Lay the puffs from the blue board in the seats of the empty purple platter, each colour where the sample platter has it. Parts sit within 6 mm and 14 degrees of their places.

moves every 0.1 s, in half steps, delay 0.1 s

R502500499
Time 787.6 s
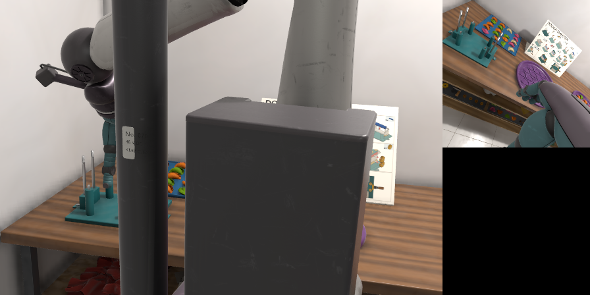C515 R464565449500600500536500593096t515488623i521606624m504606625r487607622l472604602e528475385

hold
Ri501500500r500489501l500498501
Ri502500500m501500500r500458494l502476507
Ri502500500m502500500r502437467l506446496
Rm502500500r503450448l507439468
Rl505462455
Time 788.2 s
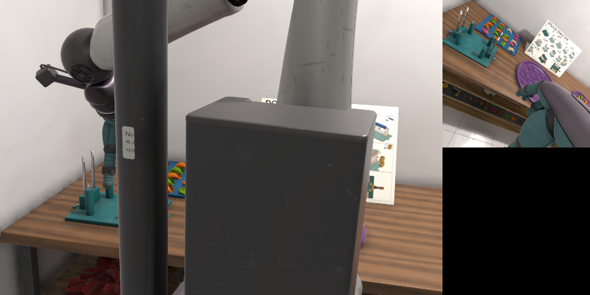C515 R464565450500600500536500593096t515488623i523605624m505606625r488562613l474576609e527475385

Rl501489465
Rl500500486
Rt500501500i500499500m500499500r500501495l500501494
R502490499t500512501i500485501m500488500
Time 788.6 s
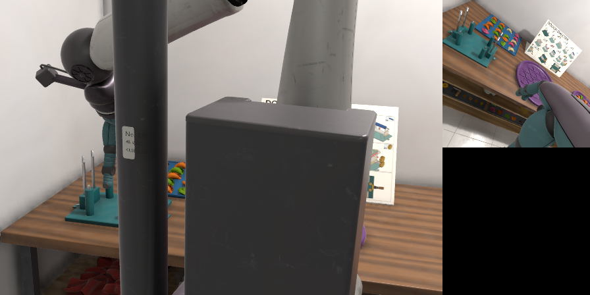C515 R464565450500600500536500593096t515488623i523606624m506606625r490539571l478538563e527475385

R502476499
R504454500501502502500t500514501i501487500m500488500r500500499
R508432505501506502500t500512500i501489500m500488500
R519410516501512502500t500513500i500488500m500488500
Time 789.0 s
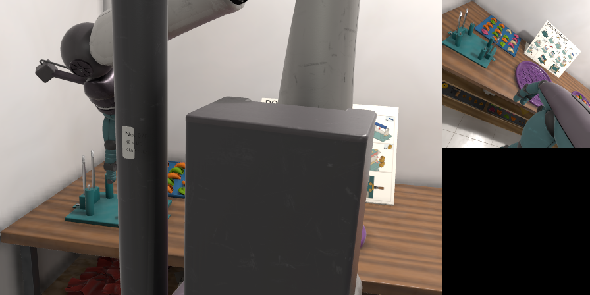C515 R464563450500600500536500593077t515500624i523590625m506594625r490540566l478539560e528475384

R531392533500516500500t500513500i500488500m500488500
R547392553500520500500t500511500i500495500m500488500
R565404572500522500500t500503500i500496500m500495500
R583428587500524500500t500502500m500496500
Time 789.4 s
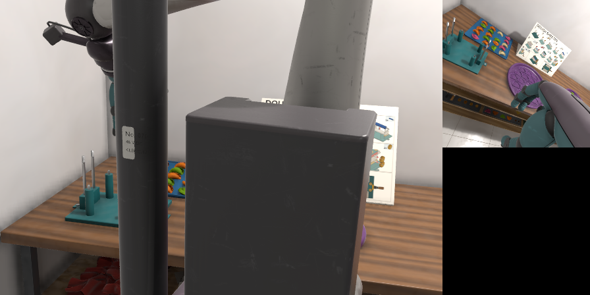C515 R467548454500600500543500590047t515516624i524577625m506579625r490540566l478539560e531475381

R597452594500524500500
R606472595500524500500t500503500i500498500m500497500r500500498l501501498
R614486594500524500500t500502500r500500499l500500499
R618494589500524500500t500504499i500497499m500498499r500500498l500500498
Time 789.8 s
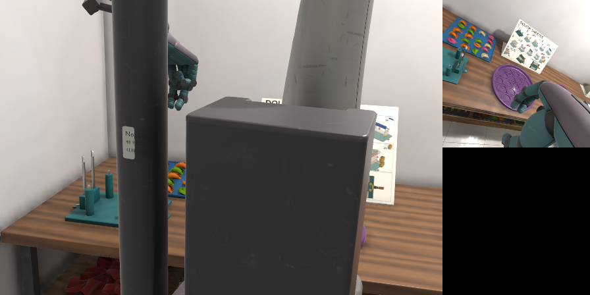C515 R481538468499600500554500584042t515518625i524575625m506575625r490540566l479539560e531475380

R623498585502524499500t500501500i500501500m500501500r500500501l500500501
R628498576502524499500i500501500
R632498569502524499500t500498500
R637500558500524500500t500499500
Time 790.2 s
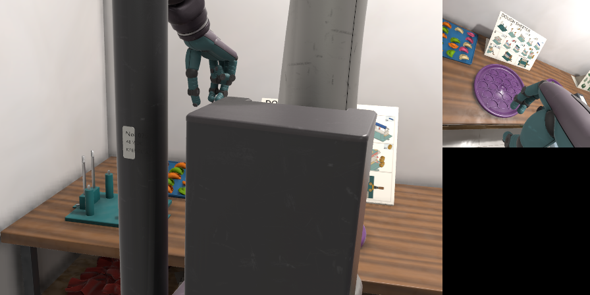C515 R499538482499600500564500576039t515520624i524574625m506574625r490540566l479539559e530475383

R640500551500524500500
R642500539502526499500
R646498531502524499500
R647498518501524497500
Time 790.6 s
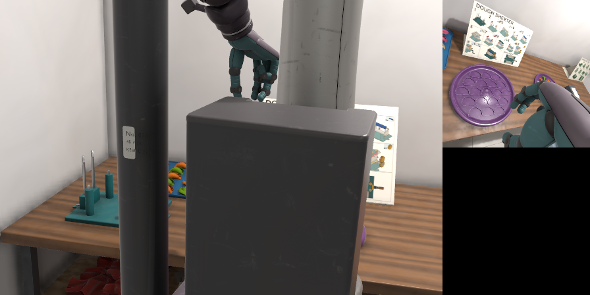C515 R521538491499600500574501567040t515519624i524574625m506574625r490540566l479539560e529475386

R649498511500524500500
R649500498500524500500
R650500490500524500500
R649498481502524499500
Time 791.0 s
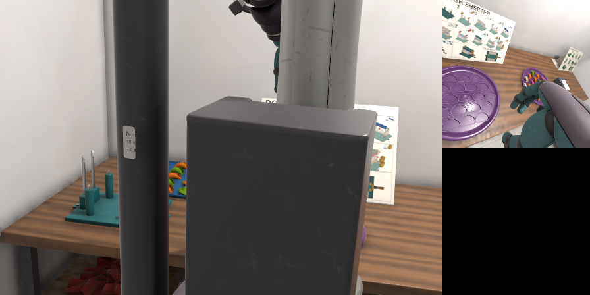C515 R543538493499600500582501557040t515519624i524574625m506575625r490540566l479539560e529476387

R648498473501524497500
R647500465502524499500
R644504457500524500500
R640514451500526500500
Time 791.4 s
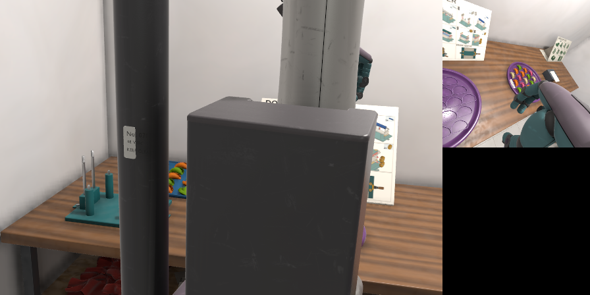C515 R566538490500600500589500546040t515519624i524574625m506575625r490540566l479539560e530476387

R636528446500526500500
R617544448499522498500
R596562454499518498500
R567566467499514498500
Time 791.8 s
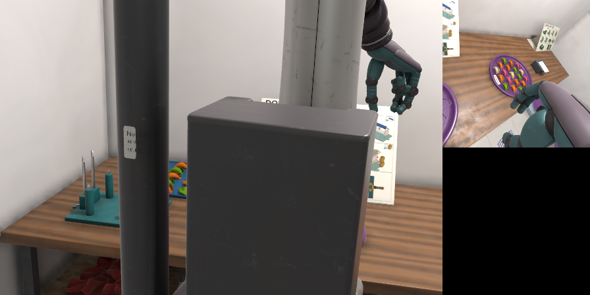C515 R587541483499600500594501534040t515519624i524574625m506575625r490540566l479539560e531476389

R539564479
R521546488
R508528493
hold
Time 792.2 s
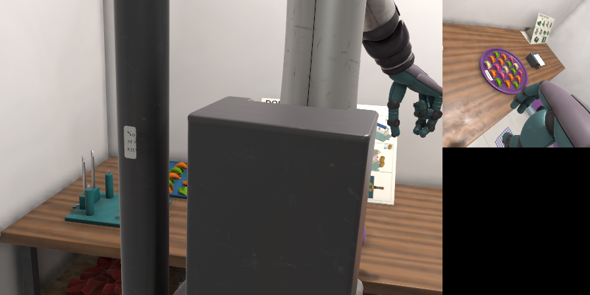C515 R596551479500600500596500528040t515519624i524574625m506575625r490540566l479539560e532476392

hold
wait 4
R500498496
hold
hold
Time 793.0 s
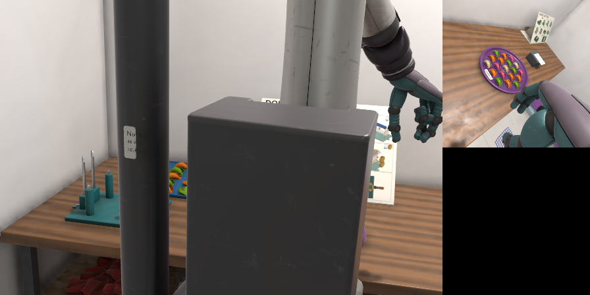C515 R596553478500600500596500528040t515519624i524574625m506575625r490540566l479539560e532476392

hold
R499498498
B501502500
B504508502
B508517504
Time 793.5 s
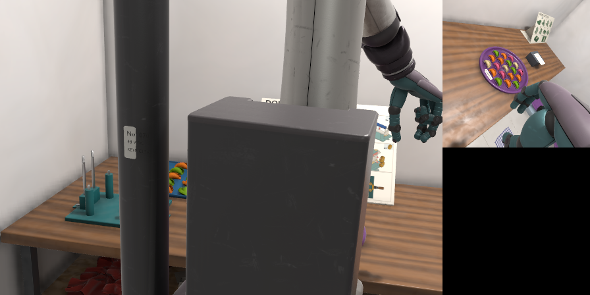C515 R596553478500600500596500528040t515519624i524574625m506575625r490540566l479539560e532476392

B512526505
B515535506
B518542508
B521548510
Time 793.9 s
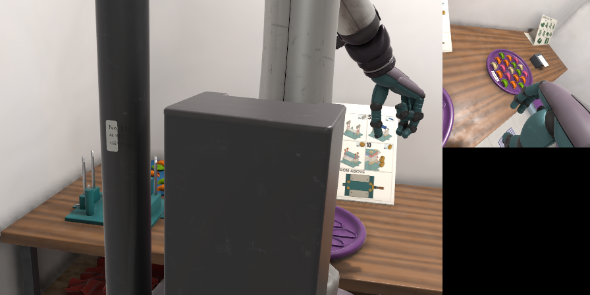C515 R588553487500600500596500529040t515519624i524574625m506575625r490540566l479539560e524476399

B524554511
B526559512
B528563513
B529565514
